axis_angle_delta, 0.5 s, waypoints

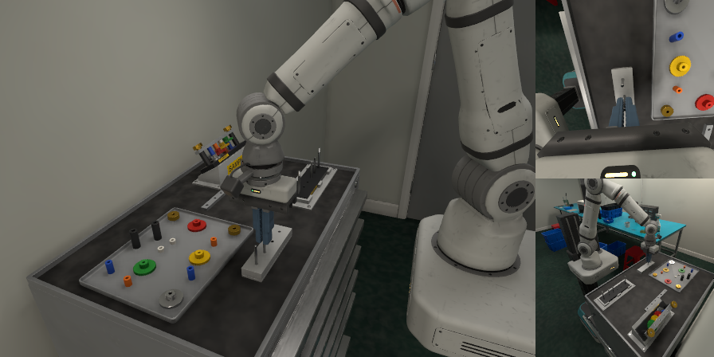R 438 230 58, 0 0 -100, 100 -3 0, 3. Base. Camera 207 726 457, 36 -81 -46, -92 -40 -2

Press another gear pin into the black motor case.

position: 0.2 -5.4 4.7; gripper: 0.0
base: 0.0 0.0 0.0
